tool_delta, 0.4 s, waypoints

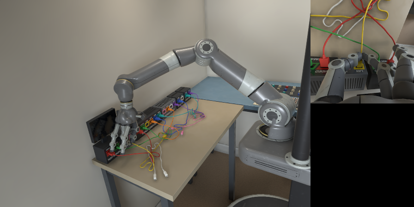R -199 590 942, -7 99 -12, -52 -14 -84, 0, tips 0 -12 176, 30 94 176, 0 5 178, -30 98 175. Base. Camera 653, -5 40 92, 99 13 0

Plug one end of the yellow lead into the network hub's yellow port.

R495496501500499500500t500525487i500501500m500464477r500498501 B500500500
